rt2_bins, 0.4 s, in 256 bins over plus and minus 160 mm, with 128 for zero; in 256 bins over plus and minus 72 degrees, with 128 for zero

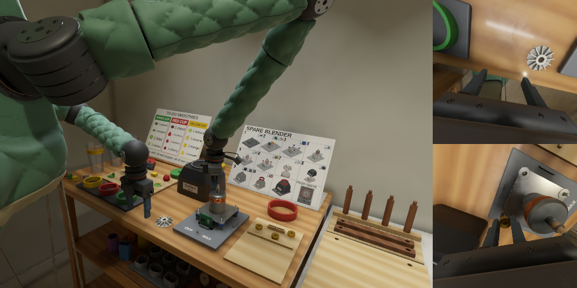R 509 -429 86, 0 0 -100, -95 -31 0, 23. L 356 -203 48, 0 -1 -100, -29 -96 1, 74. Base. Camera -314 -654 524, 93 25 -28, 27 -96 3

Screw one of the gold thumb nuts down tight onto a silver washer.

0 128 127 122 128 128 128 214 128 128 128 128 128 128 83 128 128 128
